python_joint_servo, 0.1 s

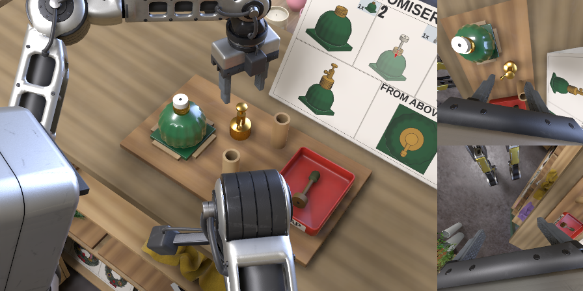R joints 117 6 -69 83 -64 115 -92, 341 19 261, 0 0 -100, 0 100 0, 110. L joints -24 129 16 79 -53 85 110, 432 464 144, 0 0 -100, 94 33 0, 62. Torso joints 345. Camera 267 -225 883, 11 60 -79, 99 -16 1
right.servo_j([2.041, 0.112, -1.199, 1.447, -1.112, 2.008, -1.613])
right.gripper.move(0.110)
left.servo_j([-0.415, 2.243, 0.272, 1.376, -0.926, 1.489, 1.920])
left.gripper.move(0.062)
torso.move(0.345)

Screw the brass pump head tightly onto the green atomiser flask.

right.servo_j([2.041, 0.111, -1.199, 1.446, -1.112, 2.009, -1.613])
left.servo_j([-0.420, 2.238, 0.267, 1.387, -0.931, 1.474, 1.923])
